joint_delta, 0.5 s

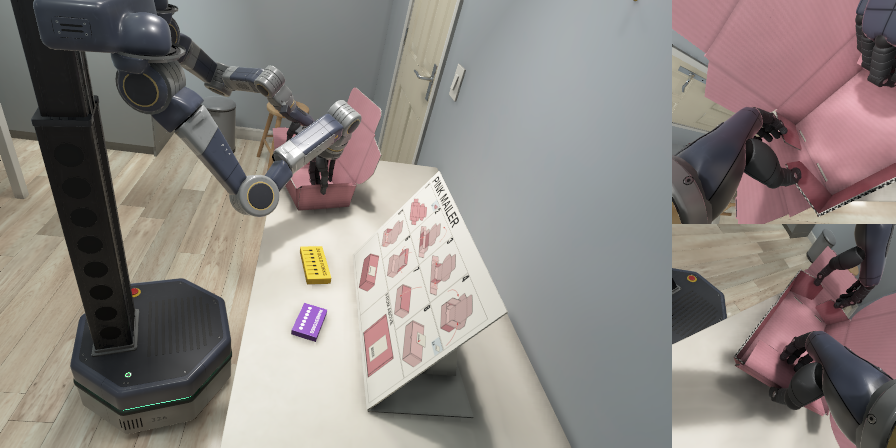R joints 21 47 -43 79 54 -103 -61, 490 -111 63, 2 -25 -97, -5 97 -25, 46, tips 15 18 125, 21 78 124, 4 80 124, -13 72 121, -28 74 109. L joints 36 56 -84 106 22 -90 58, 493 110 82, 2 10 -99, -100 1 -2, 59, tips 16 -10 125, 21 -84 126, 4 -84 125, -12 -85 122, -28 -87 109. Torso joints 554. Base. Camera 117 -1092 660, 34 75 -56, 94 -32 15

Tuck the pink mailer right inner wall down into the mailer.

R517482502490497511474484t502530491i500483498m500489499r500499500l500500500 L497502503497502500498502t497502500i500500500m500500500r500500500l500500500 T499 B500500500
